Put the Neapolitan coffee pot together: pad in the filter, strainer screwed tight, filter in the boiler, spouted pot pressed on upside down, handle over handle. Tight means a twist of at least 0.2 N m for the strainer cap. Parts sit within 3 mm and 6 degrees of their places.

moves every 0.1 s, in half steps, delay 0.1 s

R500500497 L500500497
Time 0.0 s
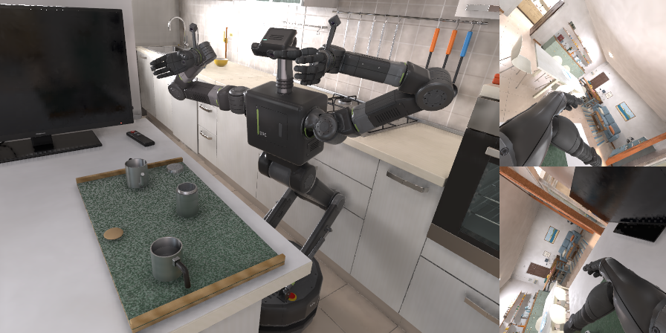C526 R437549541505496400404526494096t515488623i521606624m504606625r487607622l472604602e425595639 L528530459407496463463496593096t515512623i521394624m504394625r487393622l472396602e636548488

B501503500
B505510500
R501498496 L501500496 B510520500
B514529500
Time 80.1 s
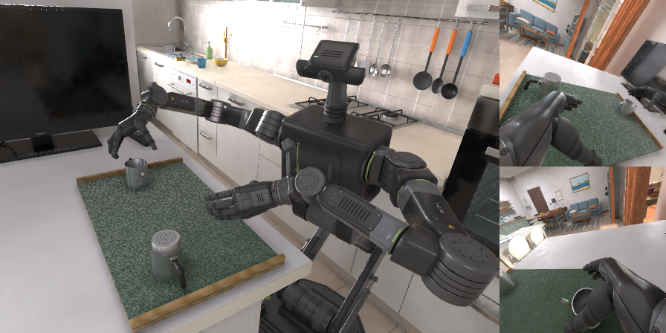C526 R419608485535565433412500453096t515487622i521606624m504607625r487602623l471602604e475604582 L496610430448547571580498560096t515512623i521394624m503394625r487393622l472397603e601599361

R503512500t500512502i500491501m500490500r500490499
R503524500i500493500m500489500r500495500
R501536498i500496500m500495500r500496500
R503542500t500502500
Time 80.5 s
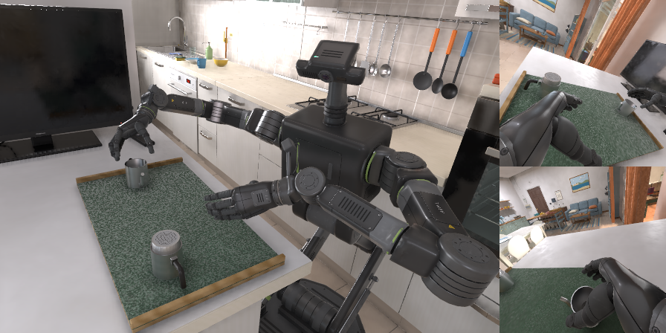C526 R419610485535565433412500453084t515498624i521597625m504597625r487597621l472596606e476604582 L496610430448547571580498560096t515512623i521394624m503394625r487393622l472397603e601599361

R503542500t500501500m500499500l501499501
R503538500m500498500r500499500
R503530500t500499500l500500501e504510501
R503522500
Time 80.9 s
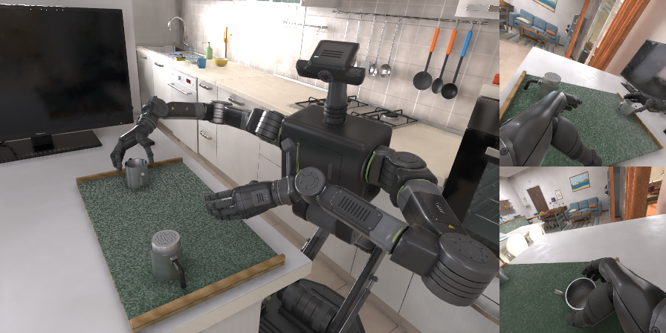C526 R419620484535565432412500453080t515500624i521595625m504595625r487595622l473595607e477605584 L496610430448547571580498560096t515512623i521394624m503394625r487393622l472397603e601599361

R503508500500500500500l500501500
hold
hold
hold
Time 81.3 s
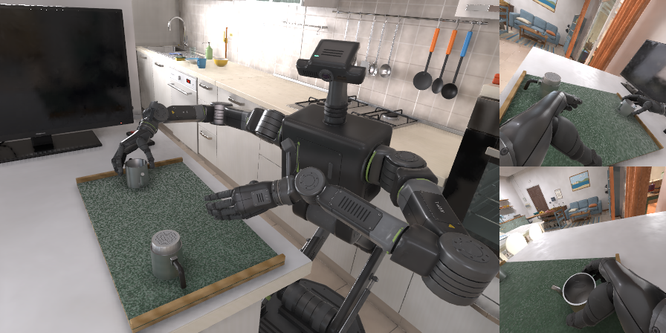C526 R419623484536565433412500453081t515499624i521595625m504594625r487595622l473596607e478606584 L496610430448547571580498560096t515512623i521394624m503394625r487393622l472397603e601599361

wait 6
Rt500502500i500498500m500498500r500498500l500501500
Rt500505500i500494500m500495500r500495500l500498501
Ri500494500m500495500r500495500l500497501
Rt500505500i500494500m500495500r500495500l500496502
Rt500505500i500494500m500495500r500495500l500497501
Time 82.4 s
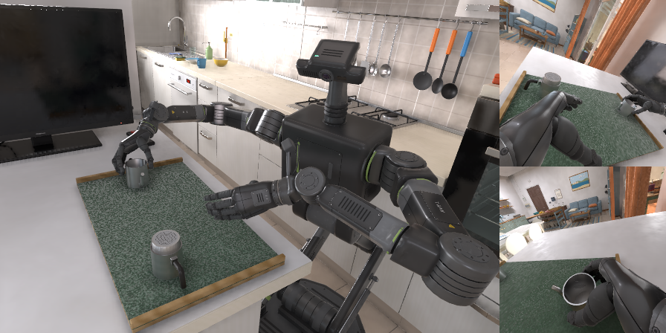C526 R419623485536565433412500453071t515503624i521589625m504590625r488590622l473593608e478606584 L496610430448547571580498560096t515512623i521394624m503394625r487393622l472397603e601599361

Ri500494500m500495500r500495500l500493501
Rt500504500i500499500m500495500r500495500l500492501
Rt500499500m500495500r500495500l500494500
Rt500510500i500494500m500498500r500495500l500496500
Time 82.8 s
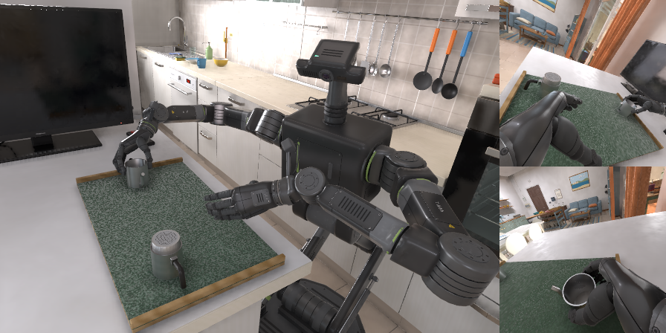C526 R419623484536565433412500453063t515507624i521585625m504585625r488584622l473585609e478606584 L496610430448547571580498560096t515512623i521394624m503394625r487393622l472397603e601599361

Rt501525497i500487499m500495499
Rt502537493i500481498m500491498
Rt502536493i499481498r500495499
Rt502537492i499478497m500487498l500497500
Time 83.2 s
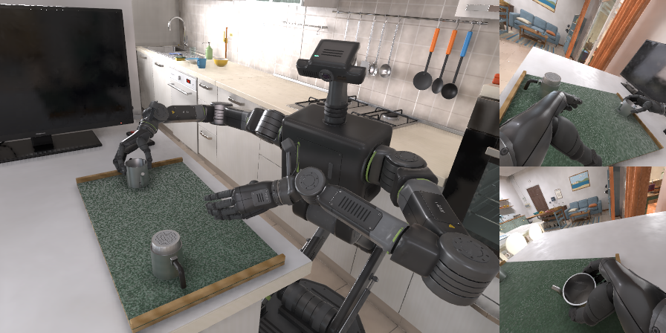C526 R419623485536565433412500453059t515510624i521584625m504585625r487581622l472582609e478606584 L496610430448547571580498560096t515512623i521394624m503394625r487393622l472397603e601599361

hold
hold
hold
R500480500501502496500 L504492488512494494500
R500458500499504492500 L504484475524486488500
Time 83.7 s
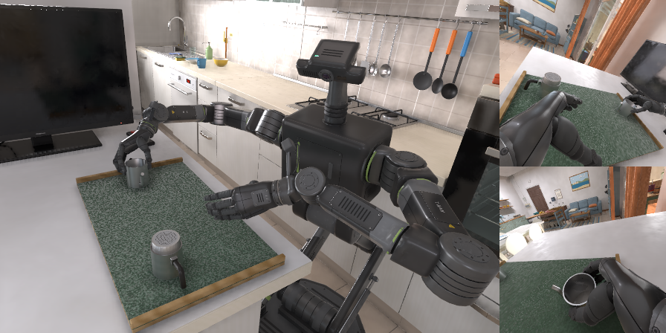C526 R419623485536565433412500453059t515510625i521583625m504584625r487580621l472579609e478606584 L496610430448547571580497560096t515512623i521394624m503394625r487393622l472397603e601599361

R501434498500506487500 L504480468528482486500
R504418498501508483500 L504482468529482485500
R506408492500512477500 L504482468531484486500
R509412485501516473500 L504482468531484486500
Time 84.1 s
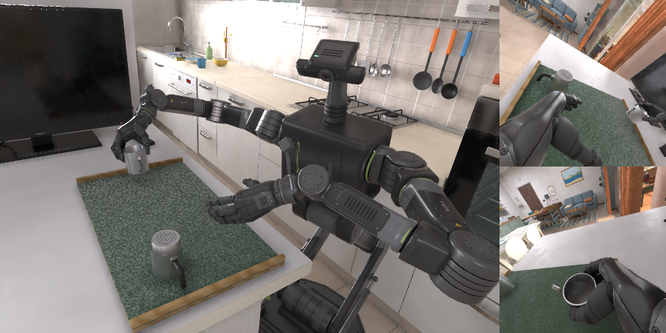C526 R419608484539560430410510458059t516510625i521583625m504584625r487580621l472579609e475603582 L496606424443537573570475567096t515512623i521394624m503394625r487393622l472397603e604598361

R518432473502516468500 L503480470531482486500e511484499
R525454464500516467500 L500482470529482485500
R527470458500518467500 L500484470529484485500
R528480454500518467500 L498484470531484486500
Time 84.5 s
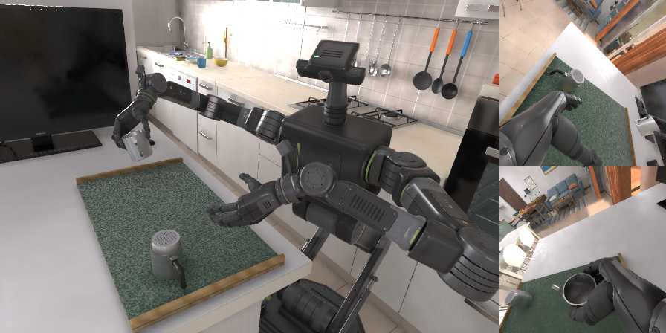C526 R423595478543551426410532470059t516510625i521583625m504584625r487580621l472579609e470598578 L496602417437526573557452567096t515512623i521394624m503394625r487393622l472397603e607596361

R529486452501518466500 L495486474530482488500
R533492450500518464500 L492488474529482485500
R533496450500518467500t500537492r501495500 L487490475529482485500
R535498448500518467500 L483490477531482486500
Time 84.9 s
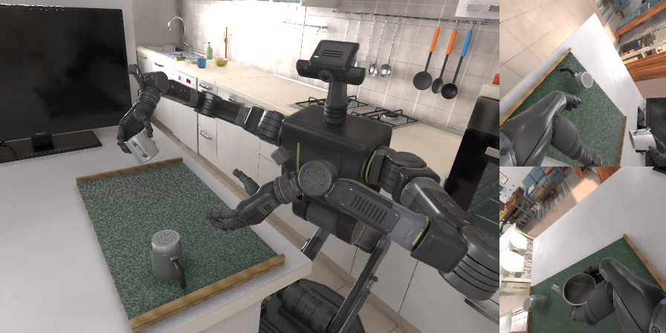C526 R429593467544540420418554482059t515510625i521583625m504584625r487580621l472579609e466594573 L494599411430517569542432560096t515512623i521394624m503394625r487393622l472397603e607595361

R535500448500518467500 L479494479531484486500
R535502448501518466500 L473498479529484485500
R536502447501518466500 L470502480529482485500
R536504447500518467500e485476471 L469502481528482486500
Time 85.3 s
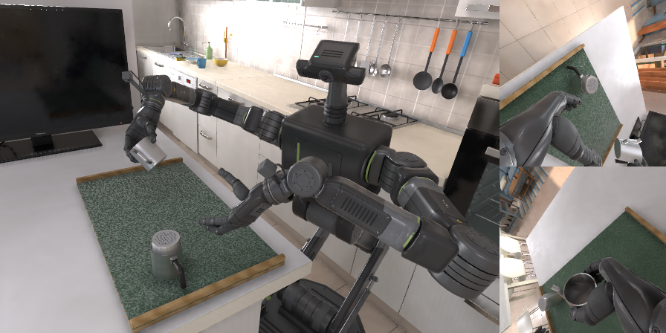C526 R436594456542530414432573493059t514510624i521583625m504584625r487581622l472579609e461590568 L488598406423510563527416547096t515512623i521394624m503394625r487393622l472397603e602595361

R539508446498518466500e486474472 L468502483528482486500
R539506446498518466500 L471500485527484488500
R537508445501518466500 L485500491516490492500
R537506445501516466500t503537492
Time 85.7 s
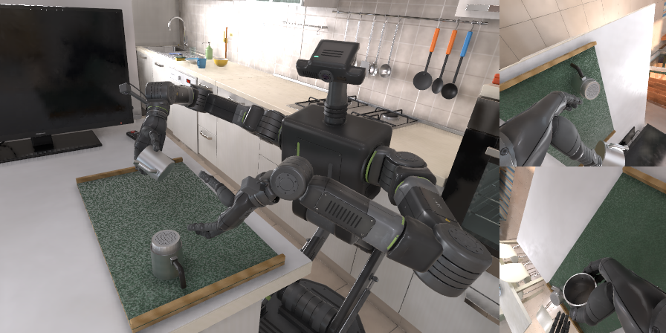C526 R443595444536520409453588500059t514510624i521583625m504584625r487581622l472579609e458585562 L481599402417506555514406531096t515512623i521394624m503394625r487393622l472397603e596595362

R537508445500516467500
R539508446500518467500
R539508446501518466500
R537506445501518466500
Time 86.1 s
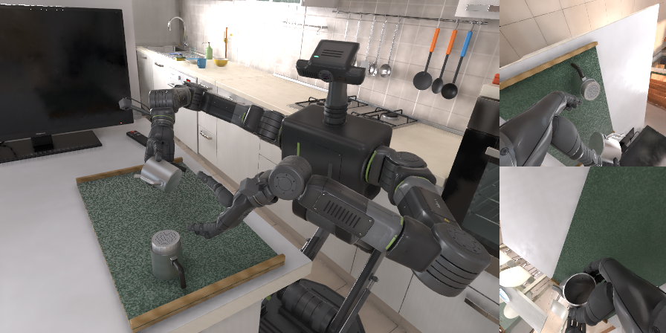C526 R451597432528512405476597506059t514510624i521583625m504584625r487581622l472579609e454581553 L481599402416506554513406531096t515512623i521394624m503394625r487393622l472397603e595595362

R537506445500518467500e487478455
R537506448500518467500e490476454
R535506451500516470500e491478455 L502498501
R529506459499514474500
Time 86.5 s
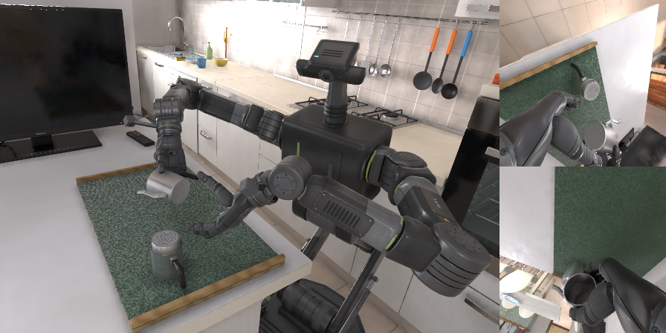C526 R458599420517507402502600508059t514510624i521583625m504584625r487581622l472579609e451576543 L481599402416506554513406531096t515512623i521394624m503394625r487393622l472397603e595594362

R518502476499508484500
hold
hold
hold
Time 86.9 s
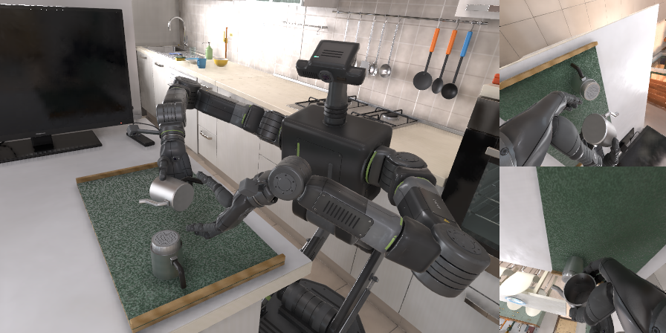C526 R460600415513506401512599507059t515510624i521583625m504584625r487581622l472579609e450574538 L480599402416506554513406531096t515512623i521394624m503394625r487393622l472397603e595595362

hold
hold
L504498498
hold
hold
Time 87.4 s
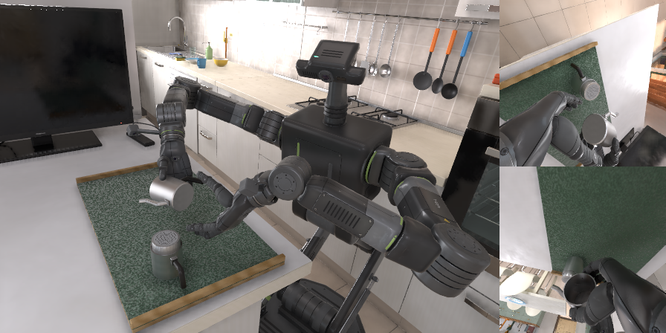C526 R460600415513506401512599507059t515510624i521583625m504584625r487581622l472579609e450575538 L481599402416506554513406531096t515512623i521394624m503394625r487393622l472397603e595595362

hold
L503498500
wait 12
Rt504537492
hold
hold
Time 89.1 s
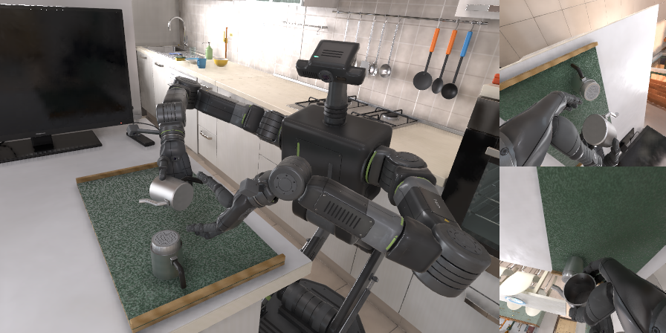C526 R460600415513506401512599507059t516510625i521583625m504584625r487580622l472579609e450575538 L481599402416506554513406531096t515512623i521394624m503394625r487393622l472397603e595595362

hold
hold
Rt501537492m501488498
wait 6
Rt500537492
hold
hold
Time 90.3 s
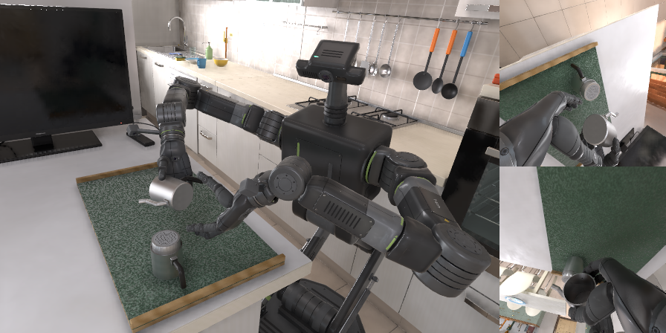C526 R460600415513506401512599507059t516510625i521583625m504584625r488580622l472579609e450575538 L481599402416506554513406531096t515512623i521394624m503394625r487393622l472397603e595595362

L494496505502502501500t500492502i500506502m501504501r500503500l500503502
L485498509503506500500t500490502i500509502m501506501r500508500l500504502
L477498513i500507501r500510500l500504502
L472498516501504498500i500504500m500504500r500504500l500503502
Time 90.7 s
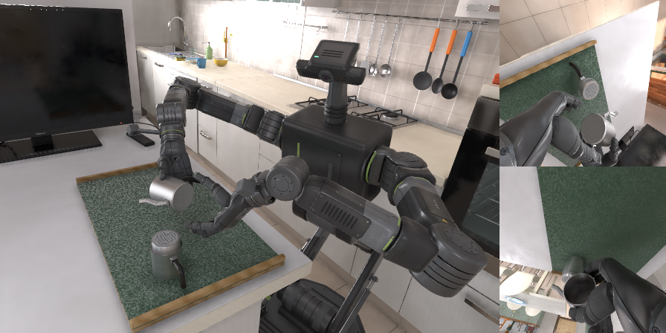C526 R460600415513506401512599507059t515510625i521583625m504584625r488580622l472579609e450575538 L479599403417506556514406530092t515506624i521400626m504397626r487397622l473400605e593595362

L473498519i500502500m500504500r500503500
L477500517i500502500m500504500e471492508
L483500515500500500500t500498500i500500499m499500500e477492507
L489498511t500488501i500505501m500501500e484496505
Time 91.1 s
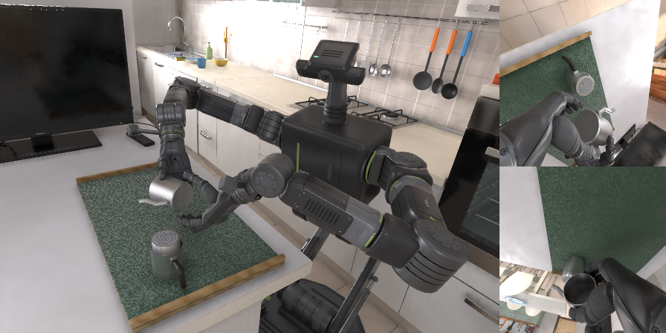C526 R460600415513506401512599507059t515510625i521583625m504584625r488580622l472579609e450575538 L473599406418506557513405529084t515502625i521404626m504403626r487404622l473404606e587594364

L494498508t500499500i500501500
Lt500492501i500505501m500504500
Lt500506499i500498499m500502500
hold
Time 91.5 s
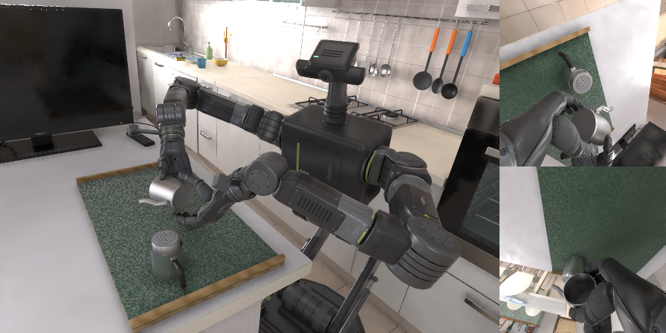C526 R460600415513506401512599507059t515510625i521583625m504584625r488580622l472579609e450575538 L471599408418506557513405529075t515496625i521407626m504404626r487404622l473404606e584594365

hold
hold
Lt500496500i500505500m500504500r500504500l500501501
hold
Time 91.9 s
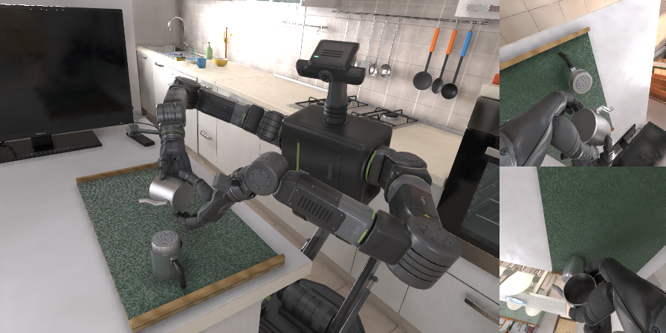C526 R460600415513506401512599507059t515510625i521583625m504584625r488580622l472579609e450575538 L471599408418506557513405529081t515501624i521405625m504405626r487404622l473404606e584594365

Lt500495500i500506500m500504500r500504500l500503501
Lt500496500i500505500m500505500r500504500l500505502
Lt500496500i500506500m500505500r500504500l499506502
Lt499496500i500506500m500505500r500504500l499505501
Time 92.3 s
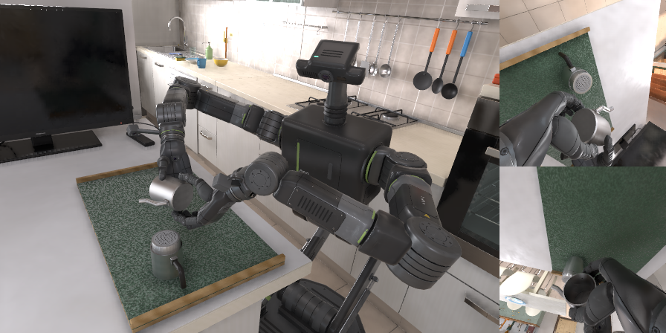C526 R460600415513506401512599507059t515510625i521583625m504584625r488580622l472579609e450575538 L471599408418506557513405529069t516496625i521412625m504411626r487409622l473409609e584594365

Lt499496500i500501500m500505500r500504500
Lt500501500m500505500r500505500l500503499
Lt500500499i500501500m500500499r500505500l500504499
Lt501486499i500508500m500503499r500506500
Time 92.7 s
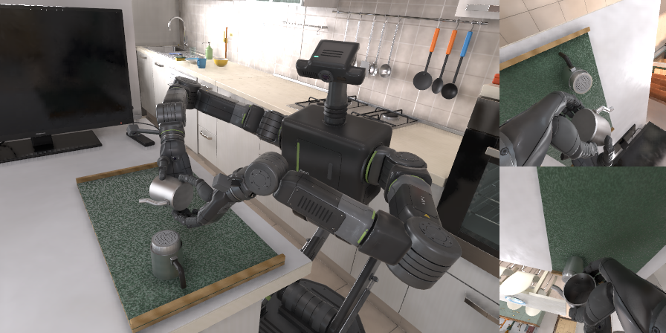C526 R460600415513506401512599507059t515510625i521583625m504584625r488580622l472579609e450575538 L471599408418506557513405529063t515493625i521415625m504416626r487415622l472415610e584594365

Lt501472497i500515499m500507499l500502500
Lt502464493i500520497m500511498
Lt502466494
Lt502464493i499523497m500514498r500503500l500503500
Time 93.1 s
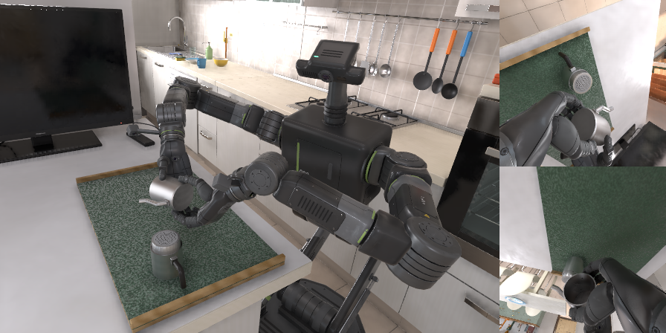C526 R460600415513506401512599507059t515510625i521583625m504584625r488581622l472579609e450575538 L471599408418506557513405529059t515490624i521416625m504415625r487421622l472419609e584594365

hold
Lt502464492
hold
Rt500519498i499489499m500494499r500497500
Rt500499500i500499500m500499500r500499500
Ri500501500m500501500r500501500l500501500
Rt500499500i500501500m500502500r500502500l500502500
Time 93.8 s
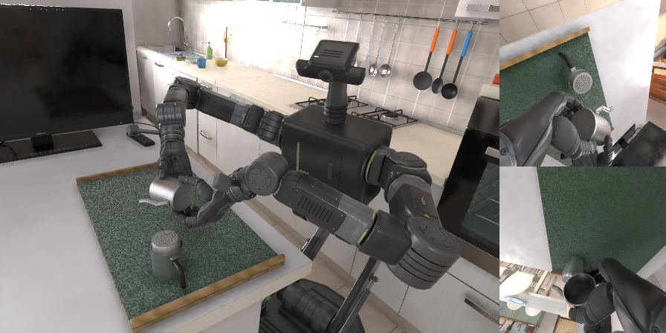C526 R460600415513506401512599507062t515508625i521584625m504585625r487581622l472579609e450575538 L471599408418506557513405529059t515490624i521416625m504416626r487423622l472422609e585594365

R494496508t500499500i500502500m500502500r500503500l500503500
R479498521t500498500i500502500m500502500r500503500l500504500 Lm501514497r500505499
R459500537500500503500t500492500i500508500m500508500r500509500l501509500
R443502547504500508500t500488500i500514500m500513500r500514500l500513498
